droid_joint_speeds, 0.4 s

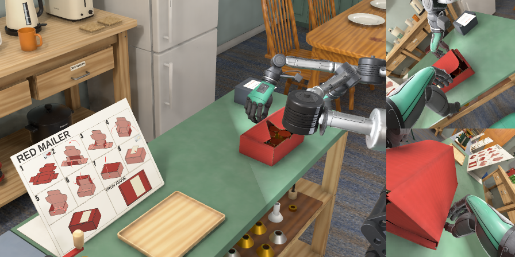R joints 78 23 -64 58 94 -72 -55, 614 -64 884, 0 0 -100, 15 99 0, 11, tips 16 34 124, 21 60 126, 4 60 125, -12 60 122, -28 62 110. L joints 104 26 -93 123 62 -88 92, 399 -29 961, -8 2 -100, -99 11 8, 52, tips 15 -13 124, 21 -80 125, 4 -80 125, -12 -81 122, -28 -83 109. Torso joints 234. Base. Camera -76 1454 1805, 47 -72 -50, -83 -55 1

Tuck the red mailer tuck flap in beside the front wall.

[0.00, 0.00, 0.00, 0.00, 0.00, 0.00, 0.00, 0.88, 0.000, 0.000, 0.000, 0.000, 0.000, 0.000, 0.000, 0.000, 0.000, 0.000, 0.000, 0.000, 0.000, 0.000, 0.000, -0.01, 0.00, -0.02, 0.02, -0.05, 0.00, 0.03, 0.42, 0.000, 0.000, 0.000, 0.000, 0.000, 0.000, 0.000, 0.000, 0.000, 0.000, 0.000, 0.000, 0.000, 0.000, 0.000, 0.000, 0.000, 0.000, 0.000]
